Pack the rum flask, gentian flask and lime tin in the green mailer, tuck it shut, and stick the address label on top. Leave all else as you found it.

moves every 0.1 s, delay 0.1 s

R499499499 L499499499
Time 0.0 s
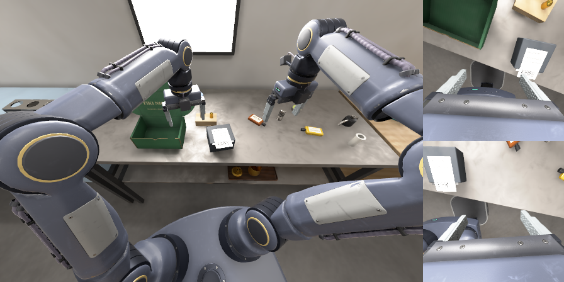C552 R560584343500600500596500529110e573534267 L477593347500600500596500528110e444537276 E484552

R499497499 L499497499
R499493499e500493500 L499493499e500494500
R499486498e500486500 L500487498e500486500
R500480498e500480500 L500480498e500480500
R500475498e500479500 L500475498e500479500
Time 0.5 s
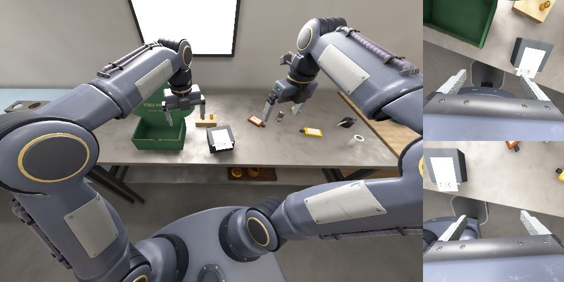C552 R560584343500600500596500529110e573535267 L477593347500600500596500528110e444538276 E484552

R499472499e500478501 L499472499e500479500
R499474499e500478501 L499474499e500478500
R499478499e500478500 L499478499e500479500
R499478499e500478500 L500479499e500478500
R499478498e500478500 L500479499e500479500
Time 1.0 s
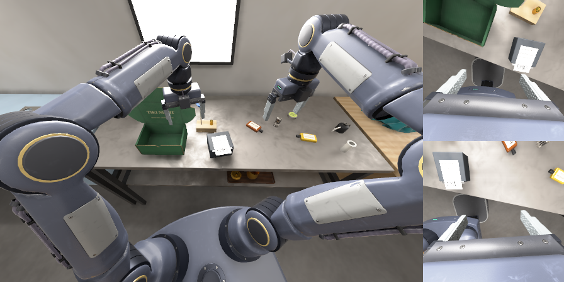C552 R560582343500600500596500529110e573535267 L477591347500600500596500528110e444538276 E484552

R499477498e499478500 L499478499e500478500
R500478499e499478500 L499478498e500478500
R500478499e500479501 L499478498e500479500
R499478499e500479500 L500478499e500479500
R499478498e500479500 L499478499e500479500
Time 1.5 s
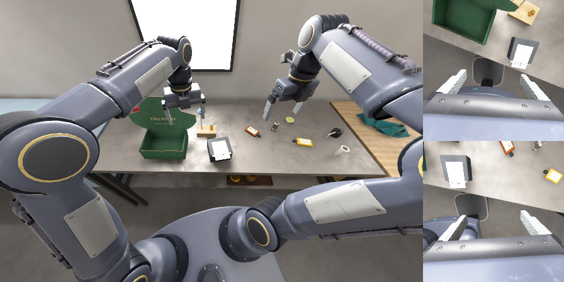C552 R560582343500600500596500529110e573535267 L477591347500600500596500528110e444538276 E484552

R499478498e500478500 L499478499e500478500
R499479498e500478500 L499479498e500478500
R499482499e500478500 L500482498e499478500
R499487499e500482500 L499487498e499482500
L499494499
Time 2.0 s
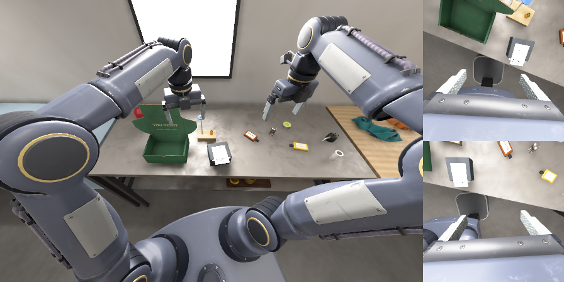C552 R560584343500600500596500529110e573535267 L477593347500600500596500528110e444538276 E484552

R500498498
hold
hold
hold
hold
B501495498
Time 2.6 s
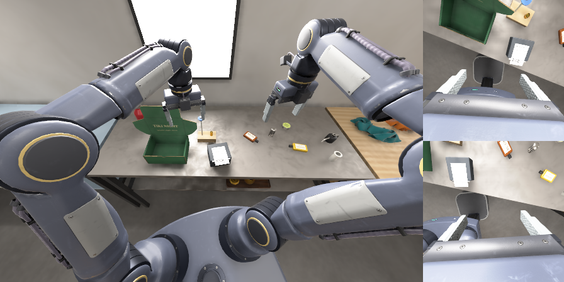C552 R561584343500600500596500529110e573534267 L477593347500600500596500528110e444537276 E484552

B503486493
B506475488
B509465484
R502500500 B511456480
B512448476
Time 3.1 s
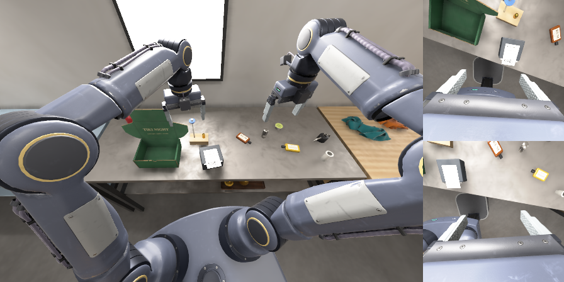C552 R561584344500600500596500529110e574534267 L477593347500600500596500528110e445537276 E484552

B513441472
B514436470
B514434469
B514433468
B515430467
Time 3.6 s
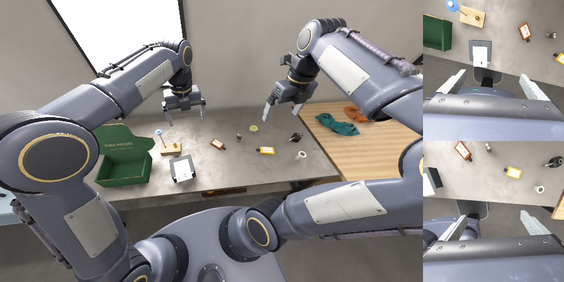C552 R561584343500600500596500529110e574534267 L477593347500600500596500528110e445537276 E484552

B515433468
B514437470
B513440472
B512448476
B511454478
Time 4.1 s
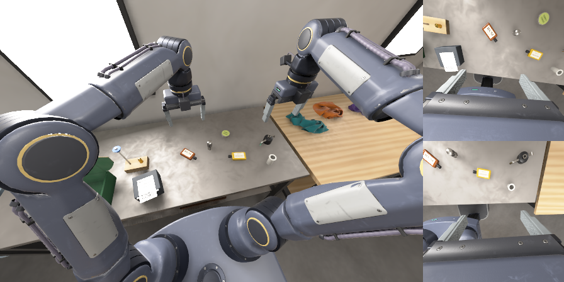C552 R560584343500600500596500529110e573534266 L477593347500600500596500528110e444537275 E484552

B509464483
B506473487
B503486493
hold
hold
